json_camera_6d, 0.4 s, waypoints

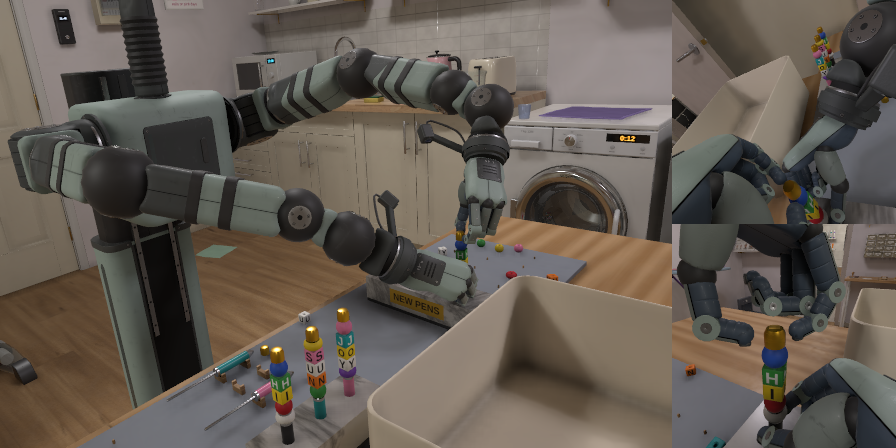R 186 92 750, 51 41 76, 79 14 -60, 1, tips 12 28 104, 14 46 106, 6 37 53, -8 36 47. L 178 23 728, -19 93 33, 0 -33 94, 11, tips 14 -23 91, 14 -57 92, 5 -36 62, -9 -34 56. Base. Camera 410, -8 -94 -32
{"right": {"position": [0.186, 0.092, 0.750], "rotation": [0.348, -0.902, 0.255, 0.789, 0.135, -0.599], "gripper": 0.001, "thumb": [0.012, 0.028, 0.104], "index": [0.014, 0.046, 0.106], "middle": [0.006, 0.037, 0.053], "ring": [-0.008, 0.036, 0.047]}, "left": {"position": [0.178, 0.023, 0.728], "rotation": [-0.982, -0.181, -0.059, 0.004, -0.331, 0.944], "gripper": 0.011, "thumb": [0.014, -0.023, 0.091], "index": [0.014, -0.057, 0.092], "middle": [0.005, -0.036, 0.062], "ring": [-0.009, -0.034, 0.056]}, "base": [0.000, 0.000, 0.000]}

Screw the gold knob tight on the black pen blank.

{"right": {"position": [0.185, 0.093, 0.748], "rotation": [0.350, -0.902, 0.254, 0.787, 0.136, -0.601], "gripper": 0.004, "thumb": [0.012, 0.024, 0.104], "index": [0.013, 0.049, 0.105], "middle": [0.006, 0.038, 0.054], "ring": [-0.008, 0.036, 0.047]}, "left": {"position": [0.178, 0.023, 0.727], "rotation": [-0.982, -0.180, -0.059, 0.004, -0.332, 0.943], "gripper": 0.011, "thumb": [0.014, -0.022, 0.091], "index": [0.014, -0.057, 0.091], "middle": [0.005, -0.036, 0.062], "ring": [-0.008, -0.034, 0.055]}, "base": [0.000, 0.000, 0.000]}
